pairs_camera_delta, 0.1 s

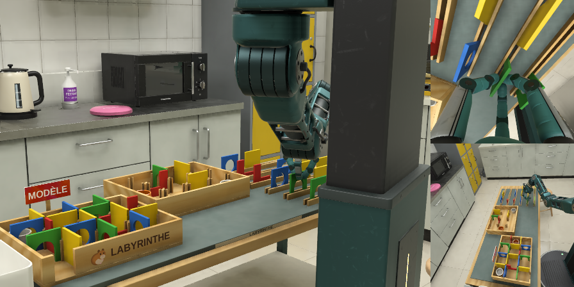R 242 86 1586, 0 98 21, 67 15 -73, 9, tips 0 -16 153, 9 5 153, -10 6 152. Base. Camera 486, 0 -98 -20

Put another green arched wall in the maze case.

position x=+0 y=+0 z=+0 grip=-3 thumb thumb_x=+0 thumb_y=+1 thumb_z=+0 index index_x=-5 index_y=-3 index_z=-1 middle middle_x=-1 middle_y=+0 middle_z=+1 | base forward=+0 left=+0 turn_left=+0.0
